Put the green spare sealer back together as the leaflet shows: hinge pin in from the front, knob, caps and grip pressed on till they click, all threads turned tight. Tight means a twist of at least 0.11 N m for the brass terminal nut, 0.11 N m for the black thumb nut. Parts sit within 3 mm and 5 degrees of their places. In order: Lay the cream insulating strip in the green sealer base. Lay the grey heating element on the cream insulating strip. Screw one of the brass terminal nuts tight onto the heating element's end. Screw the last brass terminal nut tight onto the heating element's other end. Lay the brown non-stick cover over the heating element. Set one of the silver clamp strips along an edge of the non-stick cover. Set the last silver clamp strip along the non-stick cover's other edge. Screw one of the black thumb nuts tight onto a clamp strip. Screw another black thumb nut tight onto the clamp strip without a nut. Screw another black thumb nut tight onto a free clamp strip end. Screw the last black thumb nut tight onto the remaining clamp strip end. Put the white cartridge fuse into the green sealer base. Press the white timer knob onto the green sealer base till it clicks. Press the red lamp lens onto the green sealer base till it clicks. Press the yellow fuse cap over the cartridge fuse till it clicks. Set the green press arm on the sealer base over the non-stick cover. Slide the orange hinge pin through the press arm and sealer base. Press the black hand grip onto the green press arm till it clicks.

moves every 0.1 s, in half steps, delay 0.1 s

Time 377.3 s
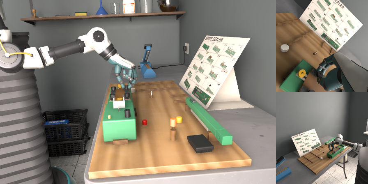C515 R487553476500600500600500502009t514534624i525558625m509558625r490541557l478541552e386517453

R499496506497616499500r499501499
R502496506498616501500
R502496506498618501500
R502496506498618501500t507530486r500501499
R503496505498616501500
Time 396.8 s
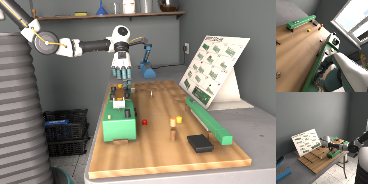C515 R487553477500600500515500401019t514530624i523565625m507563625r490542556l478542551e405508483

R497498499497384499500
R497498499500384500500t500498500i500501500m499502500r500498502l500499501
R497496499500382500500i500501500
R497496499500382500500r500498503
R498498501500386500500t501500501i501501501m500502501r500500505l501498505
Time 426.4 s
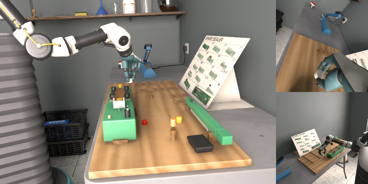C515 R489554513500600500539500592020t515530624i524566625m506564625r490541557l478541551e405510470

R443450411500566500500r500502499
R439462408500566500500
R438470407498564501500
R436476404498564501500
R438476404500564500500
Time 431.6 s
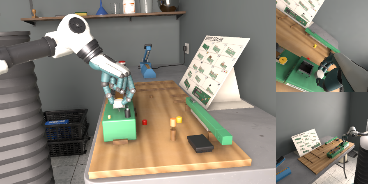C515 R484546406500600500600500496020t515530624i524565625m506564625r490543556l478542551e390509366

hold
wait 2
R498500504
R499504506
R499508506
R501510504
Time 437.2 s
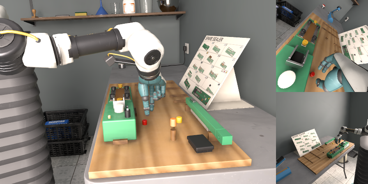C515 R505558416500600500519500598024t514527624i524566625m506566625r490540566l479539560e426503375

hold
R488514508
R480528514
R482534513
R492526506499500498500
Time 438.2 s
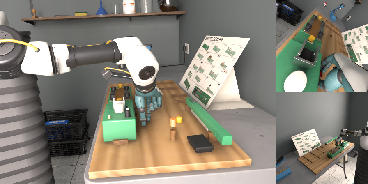C515 R503568418500600500519500598024t514527624i524566625m506566625r490540566l479539560e424507379

Rt501505500i500496500m501497500
hold
Ri500496500m500497500
Rt500504500i500496500m500496500
Rt500503500i500496500
Rt500503500i500496500m500496500
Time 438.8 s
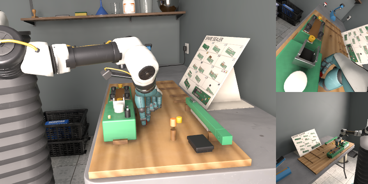C515 R503568418500600500519500598015t515532624i524562625m506562625r490540566l479539560e424507379

Rt500504500i500496500m500496500
Rt500499500i499500500
Rt500503499i499499500m500500499
Rt501508498i499497499m500499499r500500498l500501498
Rt501510497m500499499r500500497l500500497
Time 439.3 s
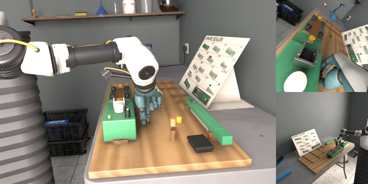C515 R503568418500600500519500598011t515533625i524559625m506559625r490540566l479539560e424507379

Rt500506498
Rt500506498i499496498m500497499r500500497l501500497
Rr500500497
Ri499496499l501501498
Rr500500497l500500498
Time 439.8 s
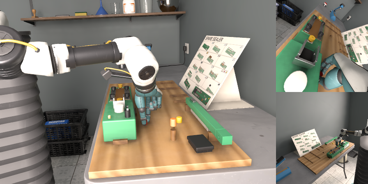C515 R503568418500600500519500598009t515535624i524559625m506559625r490540561l479539555e424507379

R498486501
R500468500500504500500m500496499r500501497l500501498
R502456496500516500500
R505450489500534500500t501507498
R506448481500548500500r499501499l500501499
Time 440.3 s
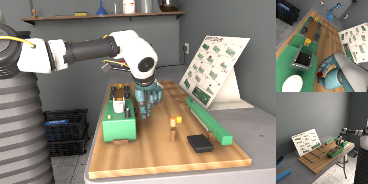C515 R503562418500600500526500597009t515535624i524559626m507559625r490541558l479541553e423506376

R511446473500558500500r499501499
R507446468500562500500t500508498i499495498m499496498r500501498l500501499
R500446466500564500500t500509497
R489448466500564500500r500501499
R478450469500564500500
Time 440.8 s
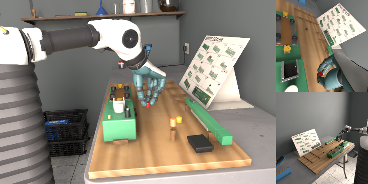C515 R505549410500600500570500571008t515535624i523558625m506559625r490542556l478542551e416500362

R468454471500564500500
R460460474500564500500
R453466474500564500500
R449472475500564500500
R446480474500564500500
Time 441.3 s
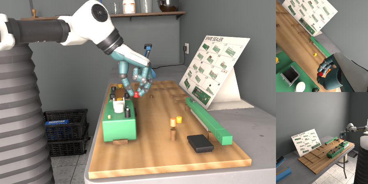C515 R495539402501600500597499523008t515536624i524558625m506559625r490543556l478542551e407490348

R444488475501566502500
R442500477499566503500
R446514479499564503500
R453528481498562501500
R465542488498562501500
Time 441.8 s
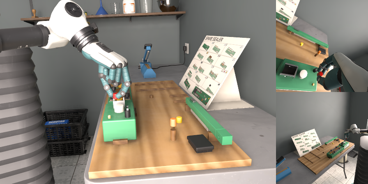C515 R482539395501600501595499468008t515536624i524558625m506559625r490543556l478542551e396495351

R477546494499554503500
R488540501499542503500
R497526502499526503500
R499514503
R499504503498504501500
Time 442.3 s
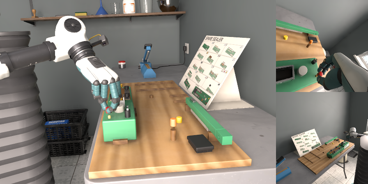C515 R478547394500600501577500437008t515536624i524558625m506559625r490543556l478542551e387512373

hold
hold
hold
R501502504497500502500
R502506506492500503500
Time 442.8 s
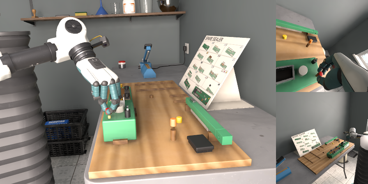C515 R478548394500600500577500436008t515536624i524558625m506559625r490543556l478542551e387513374

R501508509492498503500
R500510507
R501510504498500501500
R500510500
hold
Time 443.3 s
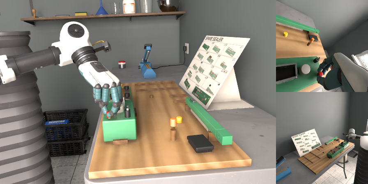C515 R478551394498600496577499436008t515536624i524558625m506559625r490543556l478542551e387516380

R499500503
hold
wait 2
Rt500504499i500498499m500498499
Rt501500500i500499500m500499500
Rt500498500i500502500m500502500
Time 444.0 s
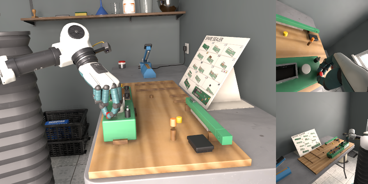C515 R478551394498600496577499436008t515535624i524558625m506559625r490543556l478542551e386516380

Rt500496500i500504500m500504500
hold
hold
Ri500502500r500499502l500499501
Rt500499500m500501500r500498506l501497503
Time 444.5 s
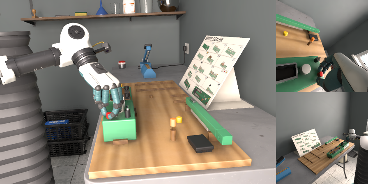C515 R478551394498600496577499436016t514531624i524563625m506563625r490543556l478542551e386516380

R501492502l501498505
R501482502t500498500r500499503l500499503
R500478500r500500502l500500502
R502480499r500500502l500500502
R502486496
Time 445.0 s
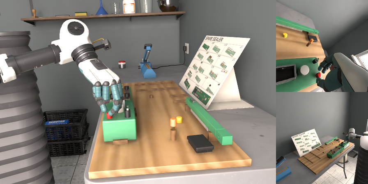C515 R478549394498600496577499436019t514530624i524564625m506564625r490541562l478539556e387516379

Rr500500502
Rr500500502l500500502
Rr500500502
Rt501504500i500496500m501496500l500500502
hold
Ri500496500
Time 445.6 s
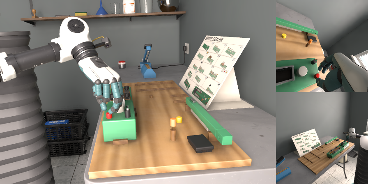C515 R478547393498600496577499436018t514530624i524563625m506563625r490541566l478539559e388515378

Rt500503500i500496500m500496500
Ri500496500m500496500
Rt500503500i500496500m500496500
Rt500503500i500495500m500496500
Ri500496500m500496500
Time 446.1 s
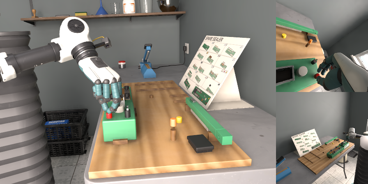C515 R478547393498600496577499436008t515534624i524557625m507557625r490541566l478539560e388515378

Rt500503500i500495500m500495500
Rt500503500
Rt500503500
Rt500503500
Rt500502499i499498499m499498499
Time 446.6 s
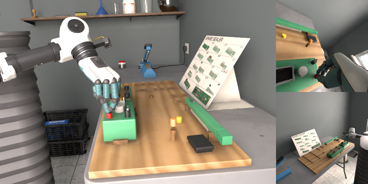C515 R478547394498600496577499436000t515540624i524551625m507551625r490541566l478539560e388515378

Rt500507497i499495498m499496498r500500498l501500498
Rt501512496i498493498m499493497r500500497
Rt501509497i499495498m500495498l501501497
Rt500501500i499499500m500499500r500500497l501500497
Rr500500497
Rl500500498
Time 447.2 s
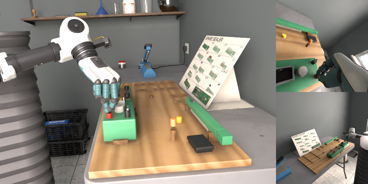C515 R478547394498600496577499436000t515541623i524549625m506549624r490541563l479540556e388515378

R501498504r500501498
hold
Rr500501500
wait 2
R501500502
R501504502
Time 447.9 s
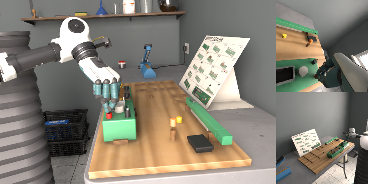C515 R478547394498600496577499436000t515540624i523550625m506549625r490541560l479540555e388515378

R501506502
R499508503
R499510503t501507498i499496498m500497499
R499514503r500500499
R499518503t501509497i499496498m500497499l500501499
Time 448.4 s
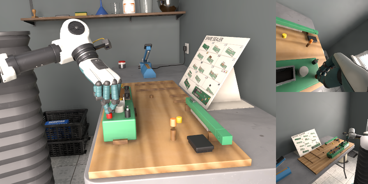C515 R479549394499600496577498436000t515539624i523549625m506548624r490541560l479540555e388515379

R498520501t502511496r500501498
R498522501t502512496i499496498m500498499l500501498
hold
Rt502513495i499495498m500496499r499501498l500501498
R501498502
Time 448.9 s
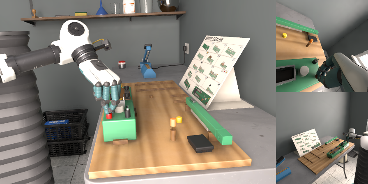C515 R478549394499600496577498436000t514540624i523548624m506547623r490542559l478541553e388515379

R501498502500500500500
Rr500500499l500500499
R499502503r500500499
Rm499497498
hold
